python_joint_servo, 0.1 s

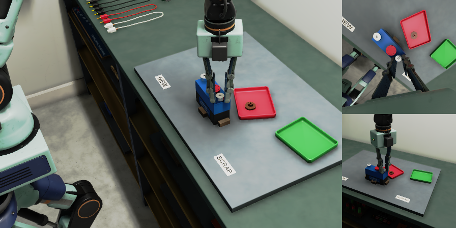R joints 4 27 -17 98 10 55 99, 508 -149 112, 1 0 -100, 83 -55 1, 20. Torso joints 283. Base. Camera 78 -808 761, 31 68 -67, 88 -47 -7
arm.servo_j([0.076, 0.480, -0.296, 1.716, 0.167, 0.963, 1.720])
arm.gripper.move(0.020)
torso.move(0.283)
base.move(0.000, 0.000, 0.000)

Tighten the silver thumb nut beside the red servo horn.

arm.servo_j([0.017, 0.481, -0.368, 1.728, 0.204, 0.963, 2.006])
arm.gripper.move(0.015)
